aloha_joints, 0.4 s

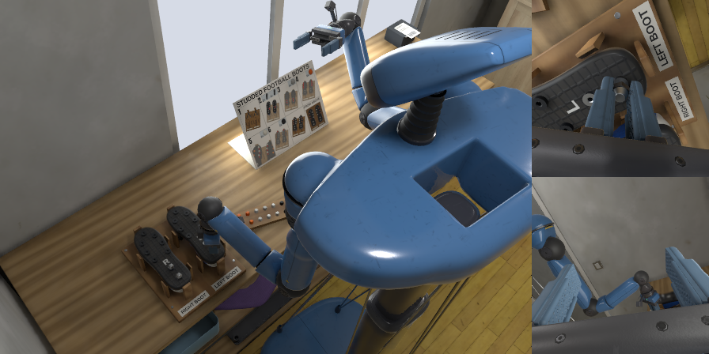R joints 17 47 80 117 -110 148, 565 -167 1445, -26 96 13, 93 29 -24, 94. L joints 17 -4 112 0 -108 41, 389 308 945, 0 0 -100, -84 54 0, 17. Torso joints 809. Base. Camera -356 683 2388, 49 -38 -79, -57 -82 4
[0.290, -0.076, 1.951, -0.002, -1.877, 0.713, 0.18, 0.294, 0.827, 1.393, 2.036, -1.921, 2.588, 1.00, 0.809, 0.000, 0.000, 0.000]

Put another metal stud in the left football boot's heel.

[0.291, -0.077, 1.946, -0.002, -1.872, 0.800, 0.00, 0.294, 0.827, 1.393, 2.036, -1.921, 2.589, 1.00, 0.809, 0.000, 0.000, 0.000]
